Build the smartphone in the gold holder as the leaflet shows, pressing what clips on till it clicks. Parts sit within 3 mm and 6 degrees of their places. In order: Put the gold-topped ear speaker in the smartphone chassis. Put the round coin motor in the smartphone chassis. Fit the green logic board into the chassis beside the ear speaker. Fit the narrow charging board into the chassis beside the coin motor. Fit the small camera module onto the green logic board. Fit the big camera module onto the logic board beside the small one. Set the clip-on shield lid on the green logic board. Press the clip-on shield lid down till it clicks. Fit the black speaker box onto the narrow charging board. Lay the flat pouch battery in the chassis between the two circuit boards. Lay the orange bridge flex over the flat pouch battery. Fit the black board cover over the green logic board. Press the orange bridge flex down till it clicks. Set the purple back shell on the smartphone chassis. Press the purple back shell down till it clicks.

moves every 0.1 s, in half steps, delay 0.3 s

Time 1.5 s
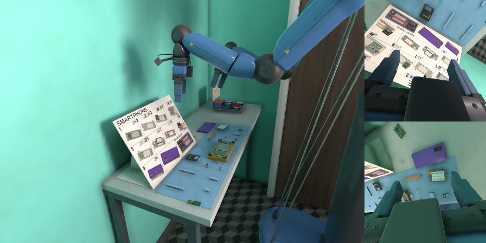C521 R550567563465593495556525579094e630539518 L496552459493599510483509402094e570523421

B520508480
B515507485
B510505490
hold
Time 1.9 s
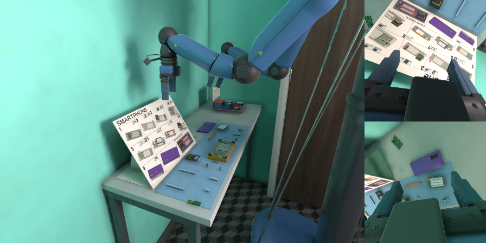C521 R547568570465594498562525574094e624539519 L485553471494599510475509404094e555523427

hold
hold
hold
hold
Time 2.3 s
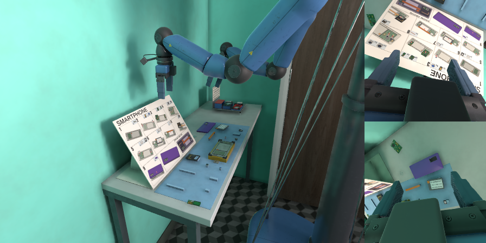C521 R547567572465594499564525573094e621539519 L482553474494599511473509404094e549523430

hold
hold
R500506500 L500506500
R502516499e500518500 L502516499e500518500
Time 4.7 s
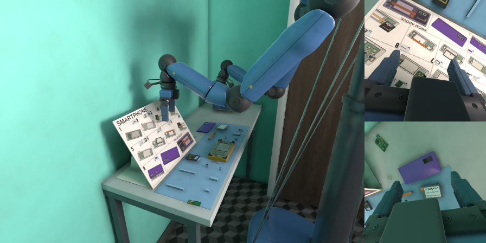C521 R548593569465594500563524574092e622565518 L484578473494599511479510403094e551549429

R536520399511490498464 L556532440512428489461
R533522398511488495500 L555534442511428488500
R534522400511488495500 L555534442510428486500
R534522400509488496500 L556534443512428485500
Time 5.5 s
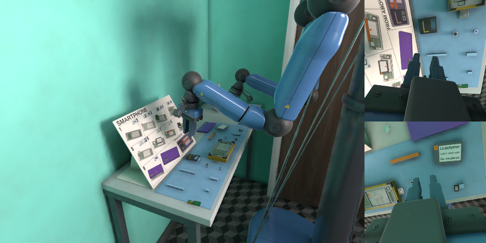C521 R562601527470595510551507586019e650568496 L506592448492597521574520436022e577565410

R513510455503494498500 L555534442512430482500
R506506477 L551532444512432482500
L546530450510438483500
L535522462507454486500
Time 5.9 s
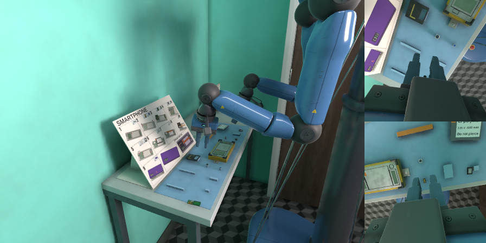C521 R568604510472595515545500589019e662566499 L519599435491596526598513487022e595568401

L524514474506470491500
L512508489502486496500
L503502498
hold
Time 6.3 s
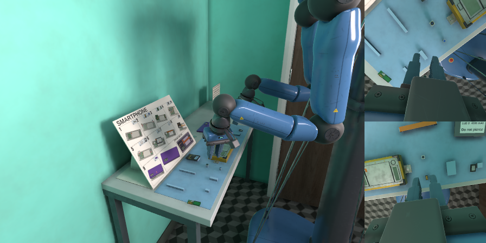C521 R569605508472595514545500589019e663566500 L528604425490595529596501528022e610568399

L500500500500500500500
L500500500
hold
R500502500
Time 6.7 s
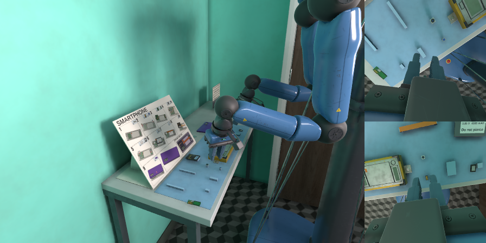C521 R568605508472595514545500589019e663566500 L529605424490595530595500532022e612568399

R500518500
R500536500
R499558498
R499570498500498500500
R499560498
R500542500
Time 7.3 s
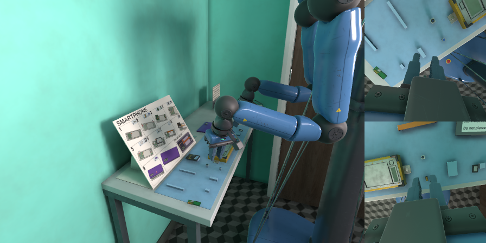C521 R568609508472595514545500589019e664565500 L529605424490595530595500532022e612568399

R498520501
R500506500
hold
hold
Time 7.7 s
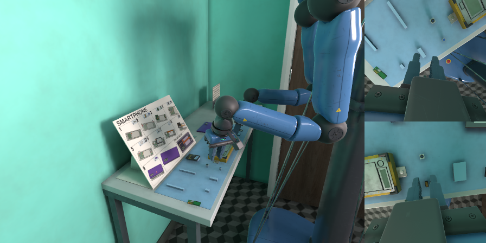C521 R568622508472595514544500590019e664565500 L529605424490595530595500532022e612568399

R500498500
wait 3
R500510500
R498520501
R498518501500502500500
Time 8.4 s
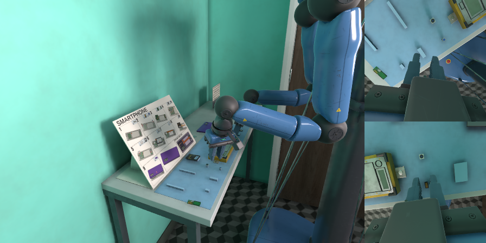C521 R568623508472595514544500590019e664565500 L529605424490595530595500532022e612568399

R500512500
R500506500
hold
hold
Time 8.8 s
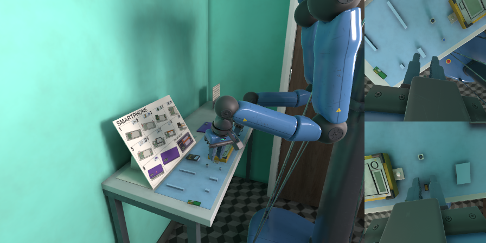C521 R568626508472595514545500589019e664565500 L529605424490595530595500532022e612568399

R500500500500500500488
hold
hold
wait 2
R500498500500500500497
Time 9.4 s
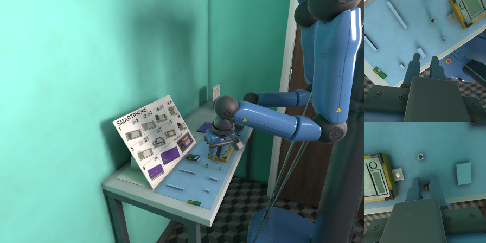C521 R568627508472595514545500589018e664565500 L529605424490595530595500532022e612568399

hold
R500500500
R500500500500500500506
hold
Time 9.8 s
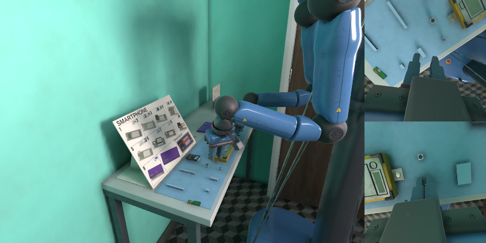C521 R568627508472595514545500589006e664565500 L529605424490595530595500532022e612568399

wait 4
R499482498
R496464493
R478458471
R459464446
R445478429
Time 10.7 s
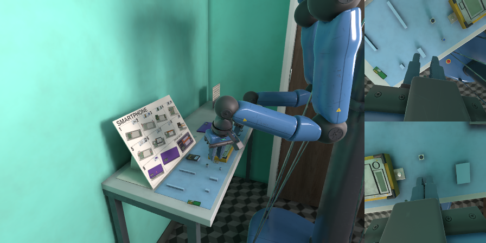C521 R568624508472595514545500589006e664565500 L529605424490595530595500532022e612568399

R438494421
R435500418
R435500418
R435498418
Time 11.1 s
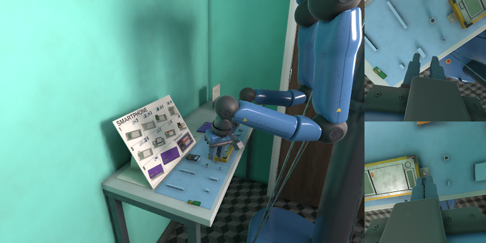C521 R558618496472595514545500589006e655567502 L529605424490595530595500532022e612568399

R435498418
R439502423
R446506430
R462516451
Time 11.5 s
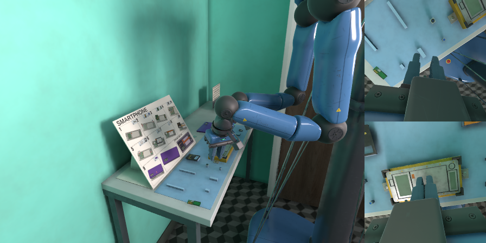C521 R543618477472595515545499589006e636568498 L529605424490595530595500532022e612568399

R480522475
R494516492
hold
hold
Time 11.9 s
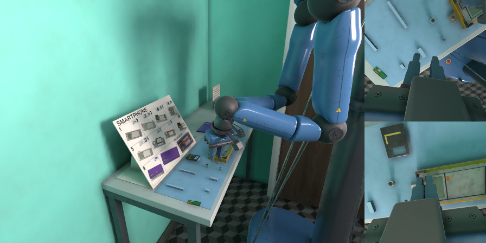C521 R533621464472595514545499589006e622566491 L528605424490595530595500532022e612568399

hold
hold
R498502501
R498504501
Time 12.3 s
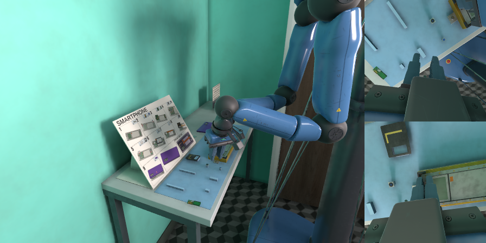C521 R533622464472595514545500589006e621566490 L529605424490595530595500532022e612568399

R498506501
R498506501
hold
hold
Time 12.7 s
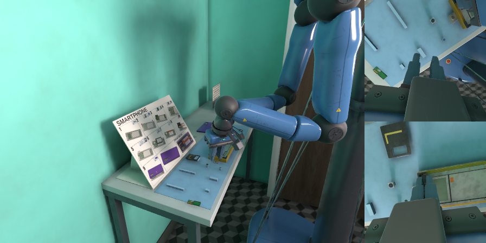C521 R532623464472595514545500589006e621566490 L529605424490595530595500532022e612568399

R503500501500500500510
R503500501500500500508
R500500500
hold
R500498500 L501500502
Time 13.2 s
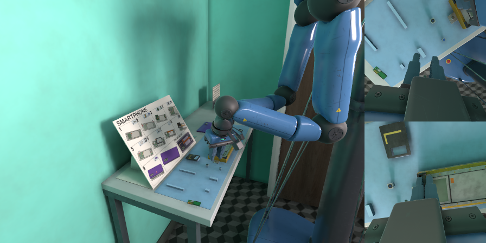C521 R532623464472595514545500589006e621566490 L529605424490595530595500532022e612568399

R501484504 L506508513
R501470516500498500536 L512518528
R504470545499492503500 L520532547
R506478578501488504500 L524542561
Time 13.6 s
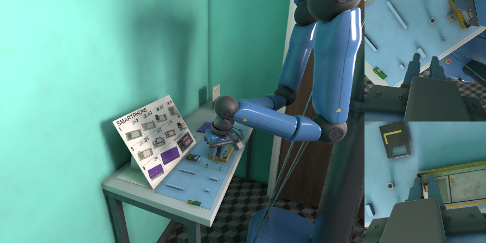C521 R532623464472595514545500589014e621566490 L529605425490595530595500532022e612568399

R507488596501486504500 L526550564
R508496601501486504500 L524554556
R508500601502486506500 L515546536
R508498601502486506500 L506534513
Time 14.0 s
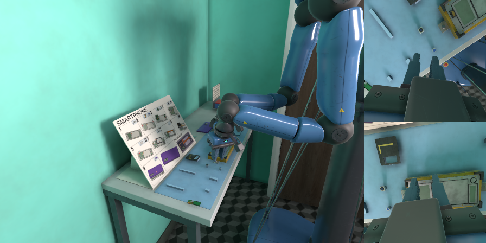C521 R533617476469594512539501592034e626567494 L533613436490595529595500532022e615567396

R508498601502484506500 L501518502
R505498600502484506500
R503498601504486507500
R497498599504486507500
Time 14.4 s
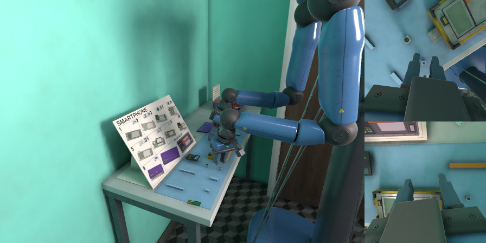C521 R535617499464593508528502596050e635568499 L536623442490595529595500532022e615567393

R470500588503488505500 L500500500
R439500575502490503500
R420500564502492503500
R414502555502494503500
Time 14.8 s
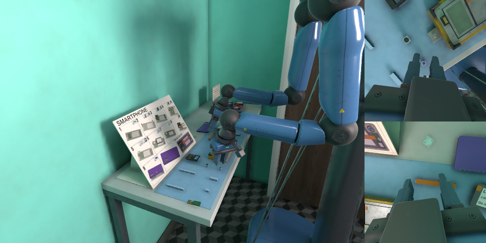C521 R534616521459591505516502599050e637568500 L536623442490595530595500532022e615567393

R412500552502494503500
R412500552502494503500
R412500552502494503500
R413500549501494504500
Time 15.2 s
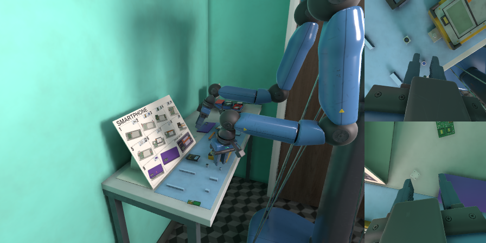C521 R517617535456590503510501599050e621566506 L536623442490595530595500532022e615567393

R417506549501494504500
R425512543501494502500
R451522528
R479526512
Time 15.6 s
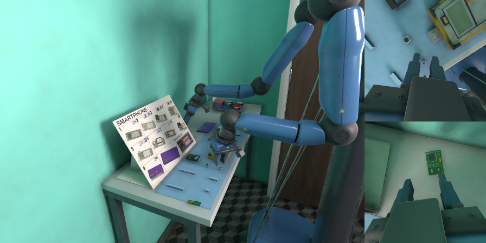C521 R497618546454589502505501600050e601558515 L536623442490595530595500532022e615567393

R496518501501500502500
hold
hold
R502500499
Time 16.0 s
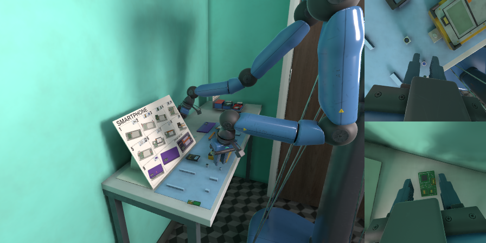C521 R488622552454589501503500600050e586547522 L536623442490595530595500532022e615567393

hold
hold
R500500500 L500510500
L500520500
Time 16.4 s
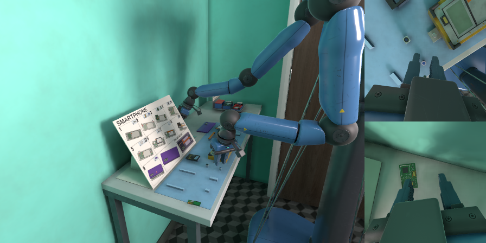C521 R488623552453588502503500600050e586547522 L536623442490595530595500532022e615567393

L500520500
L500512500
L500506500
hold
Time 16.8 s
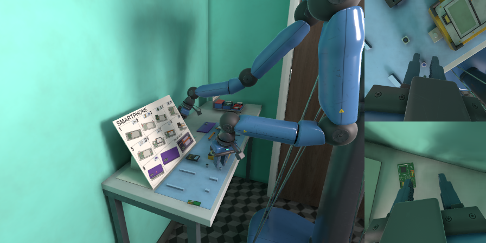C521 R488623552453588502503500600050e586547522 L536626442490595530595500532022e615567393

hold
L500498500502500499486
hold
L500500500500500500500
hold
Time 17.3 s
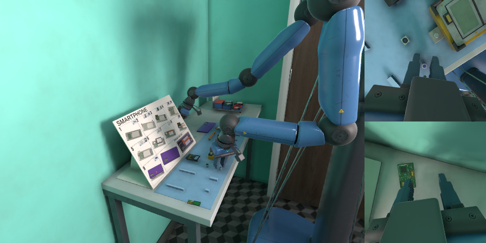C521 R488623552453588502503500600050e586547522 L536627442490595530595500532022e615567393

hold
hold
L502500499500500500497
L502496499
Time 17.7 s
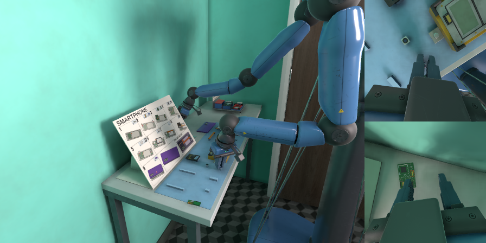C521 R488623552453588502503500600050e586547522 L536627442490595530595500532009e615567394

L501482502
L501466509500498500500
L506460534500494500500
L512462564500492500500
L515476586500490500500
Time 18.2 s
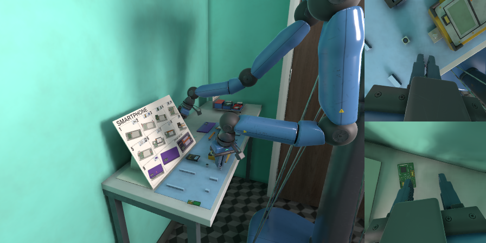C521 R488623552453588502503500600050e586547522 L536624443490595530595500532009e615567393

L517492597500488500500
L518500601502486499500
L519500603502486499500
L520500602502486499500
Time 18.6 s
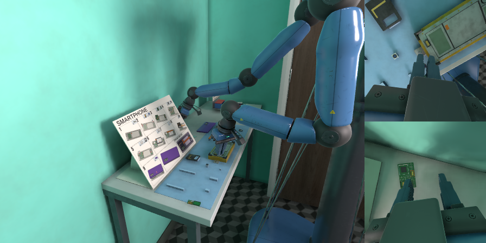C521 R488623552453588502503500600050e586547522 L538618458488595529592500539009e610567392

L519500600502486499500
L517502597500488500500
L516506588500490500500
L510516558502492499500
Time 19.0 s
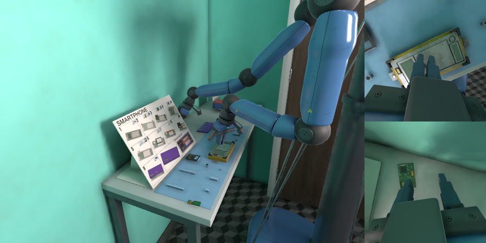C521 R488623552453588502503500600050e586547522 L543618480485595528587500549009e600568399

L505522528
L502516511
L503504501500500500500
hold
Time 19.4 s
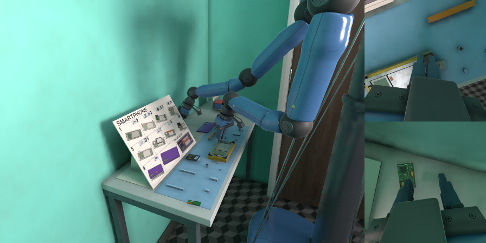C521 R488623552453588501503500600050e586547522 L545621496483595526584500555009e594568410

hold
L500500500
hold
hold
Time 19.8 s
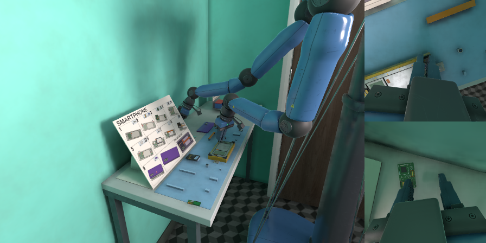C521 R488623552453588502503500600050e586547522 L546622497483595526584500555009e593568411

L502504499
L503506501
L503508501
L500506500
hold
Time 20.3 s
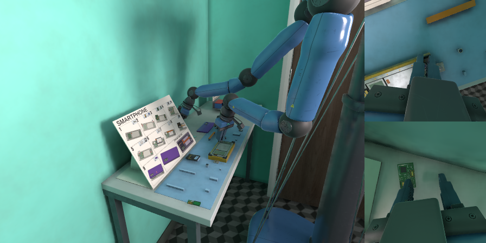C521 R488623552453588502503500600050e586547522 L546622497483595526584500555009e593568411

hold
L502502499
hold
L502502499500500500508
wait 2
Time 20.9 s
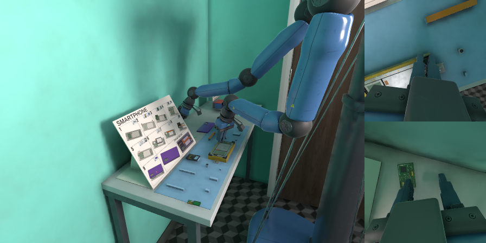C521 R488623552453588502503500600050e586547522 L546623497483595527584500555009e593568411

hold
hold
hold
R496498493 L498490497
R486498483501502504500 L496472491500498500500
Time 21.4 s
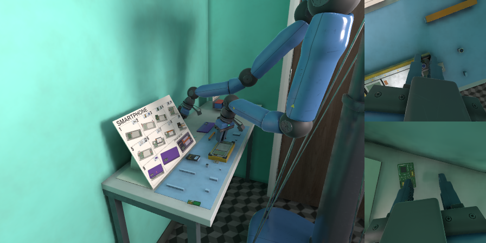C521 R488623552453588502503500600050e586547522 L546624497483595527584500555017e594568411

R476498468500506507500 L488466467500494500513
R467500455499508510500 L473476434500488500500
R468506456501506512500 L461488410499484498500
R480516470500504507500 L457496401499482498500
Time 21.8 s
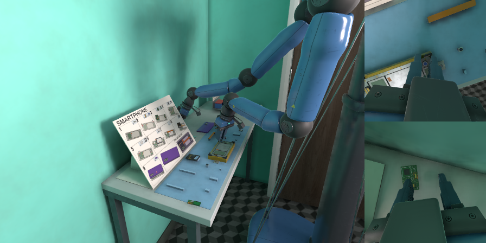C521 R486623549451587502504500600050e586547521 L545620495483595526583500556024e594568410

R491514487 L458500398498480501500
R498506497501500502500 L458500398498480501500
L459500400498482501500
L458500398498482501500
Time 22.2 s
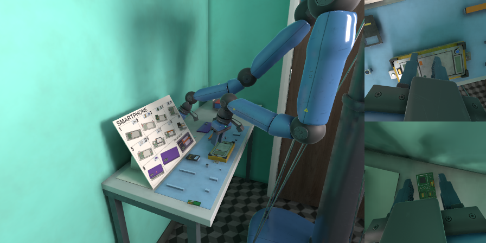C521 R480625541446584504509500600050e583546517 L537617475481595524575499566030e598568401

R500498500 L457500396498480501500
L457500396498480501500
L455500398498482501500
L456500399498482501500
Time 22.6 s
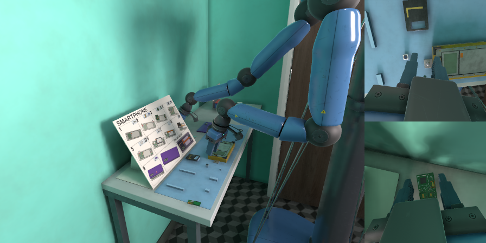C521 R480625541446584505508500600050e583546517 L528617453477595520565499576030e606568395

L458500398498480501500
L457500396498480501500
L455500398499482503500
L455502398499482503500
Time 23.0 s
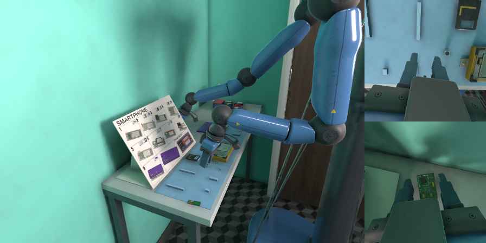C521 R480625541446584505508500600050e583546517 L519617430475595517554499584030e610568397

L456504399499482503500
L459508403499482503500
L466518424498486501500
L482530459498492501500
